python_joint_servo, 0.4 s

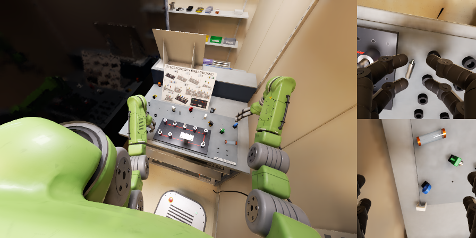R joints 0 36 34 48 111 158 21, 640 -199 201, 1 0 -100, 0 100 0, 126, tips 18 -74 147, 18 74 147, -18 74 147, -18 -74 147. L joints 30 -19 63 66 129 138 21, 432 390 77, 5 0 -100, -22 97 -1, 22, tips 18 19 146, 18 -19 146, -18 -19 146, -18 20 147. Torso joints 784. Base. Camera 103 30 763, 56 24 -79, 39 -92 0
right.servo_j([0.005, 0.620, 0.592, 0.831, 1.941, 2.764, 0.363])
right.gripper.move(0.126)
right.move_thumb(0.018, -0.074, 0.147)
right.move_index(0.018, 0.074, 0.147)
right.move_middle(-0.018, 0.074, 0.147)
right.move_ring(-0.018, -0.074, 0.147)
left.servo_j([0.521, -0.327, 1.104, 1.155, 2.251, 2.415, 0.365])
left.gripper.move(0.022)
left.move_thumb(0.018, 0.019, 0.146)
left.move_index(0.018, -0.019, 0.146)
left.move_middle(-0.018, -0.019, 0.146)
left.move_ring(-0.018, 0.020, 0.147)
torso.move(0.784)
base.move(0.000, 0.000, 0.000)

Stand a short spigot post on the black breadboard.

left.servo_j([0.522, -0.292, 0.986, 1.213, 2.466, 2.195, 0.248])
left.move_thumb(0.018, 0.019, 0.147)
left.move_ring(-0.018, 0.019, 0.147)
